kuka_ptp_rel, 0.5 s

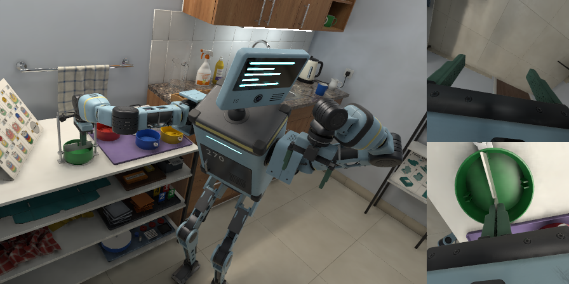R joints 126 6 100 98 -95 -79 94, 354 -619 83, 1 0 -100, -30 -95 0, 2. L joints 31 123 40 112 -40 109 -137, 304 342 425, 0 0 -100, 0 100 0, 110. Torso joints 384. Base. Camera 1134 427 921, -78 -38 -50, -53 82 20

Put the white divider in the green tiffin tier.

R: PTP_REL {A1 -1.06, A2 0.21, A3 0.96, A4 -0.38, A5 1.06, A6 0.69, A7 0.05}
R: GRIP(0.0)
L: PTP_REL {A1 -0.12, A2 0.13, A3 0.03, A4 -0.07, A5 0.02, A6 -0.07, A7 -0.03}
